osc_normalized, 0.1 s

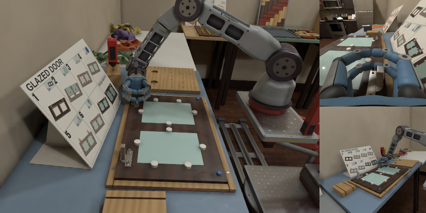R 866 59 890, -10 99 -11, 99 10 0, 0, tips 18 -8 130, 18 5 130, -18 9 131, -18 -10 131. Base. Camera 800 875 1356, -3 -85 -53, -100 0 5

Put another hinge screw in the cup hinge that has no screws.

[0.000, 0.001, -0.016, 0.000, 0.000, 0.000, 1.00, 0.000, 0.000, 0.000, 0.000, 0.000, 0.000, 0.000, 0.000, 0.000, 0.000, 0.000, 0.000, 0.000, 0.000, 0.000]
